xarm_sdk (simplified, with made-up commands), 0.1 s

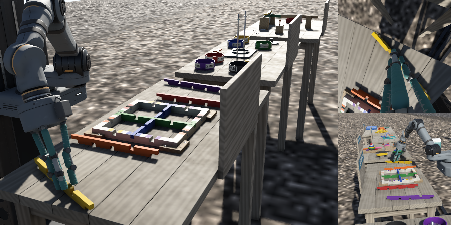R 507 -402 31, 39 -17 -91, -41 -91 0, 26. Base. Camera 1056 -982 492, -40 84 -36, 91 42 -2
arm.set_servo_cartesian([507.2, -401.7, 31.4, -179.9, -25.0, -24.1])
arm.set_gripper_position(171)
base.move(0.0, 0.0, 0.0)

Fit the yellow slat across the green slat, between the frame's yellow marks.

arm.set_servo_cartesian([506.9, -400.7, 26.0, -180.0, -25.0, -24.0])
base.move(0.0, 0.1, 0.0)
